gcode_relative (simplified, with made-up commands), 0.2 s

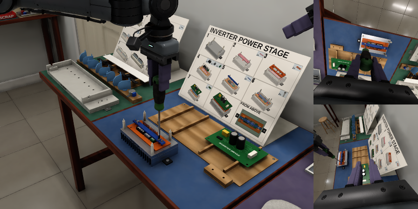R 462 -166 381, 12 76 -64, 99 -16 0, 22. L 231 61 246, 0 2 -100, 13 99 2, 31. Base. Camera -281 -431 601, 62 60 -51, 70 -72 -1

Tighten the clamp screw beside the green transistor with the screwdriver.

T2 G91 G1 X-0.1 Y0.5 Z-0.4 A-0.2 B-0.2 C-23.6 S22.4
